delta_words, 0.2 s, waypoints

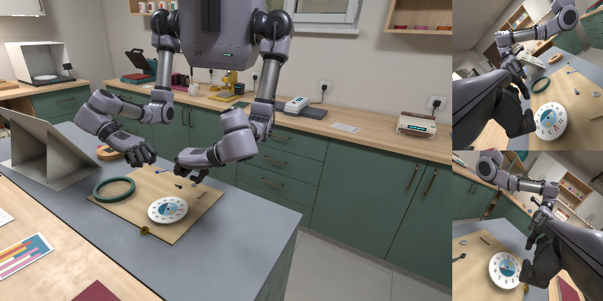R -244 413 678, 35 93 -13, 86 -38 -34, 9, tips 16 29 108, 22 64 109, 5 44 74, -11 40 66, -27 38 59. L -110 414 626, -34 93 13, 87 37 -34, 9, tips 16 -29 108, 22 -64 109, 5 -44 74, -11 -40 66, -27 -38 59. Base. Camera 1453, 1 46 89, 100 -2 0

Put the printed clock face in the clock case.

R down 12 close 1t500499500i500499500m500500500r500500500l500500500 L down 12 close 1t500501500i500501500m500500500r500501500l500500500
